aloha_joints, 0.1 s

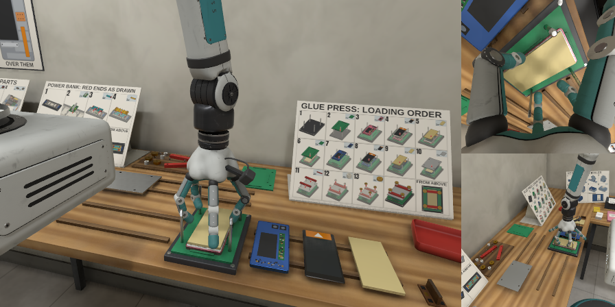R joints 28 30 134 0 16 -118, 380 -166 61, 0 0 -100, 1 100 0, 77, tips 0 -47 146, 112 -37 129, 27 37 146, -27 37 146, -113 -37 129. Torso joints 737. Base. Camera -93 -298 361, 93 19 -32, 22 -98 4
[0.482, 0.520, 2.339, 0.007, 0.283, -2.054, 0.49, 0.000, -0.047, 0.146, 0.112, -0.037, 0.129, 0.027, 0.037, 0.146, -0.027, 0.037, 0.146, -0.113, -0.037, 0.129, 0.737, 0.000, 0.000, 0.000]

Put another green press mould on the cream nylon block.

[0.474, 0.410, 2.337, 0.005, 0.396, -2.043, 0.61, 0.000, -0.057, 0.146, 0.112, -0.037, 0.129, 0.033, 0.046, 0.146, -0.033, 0.045, 0.146, -0.113, -0.037, 0.129, 0.737, 0.000, 0.000, 0.000]
